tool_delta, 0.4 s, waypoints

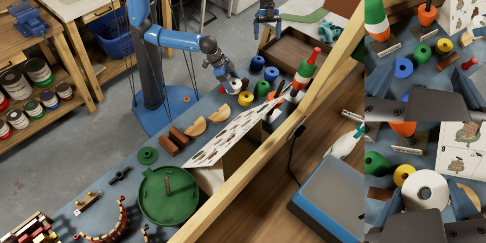R 234 860 806, 57 78 -26, -41 0 -91, 71. L 410 774 1038, 3 62 -79, -100 0 -3, 94. Base. Camera 1013, 0 82 57, 100 0 0

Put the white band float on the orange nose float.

R658481479502501498490 L500500500 B500500500
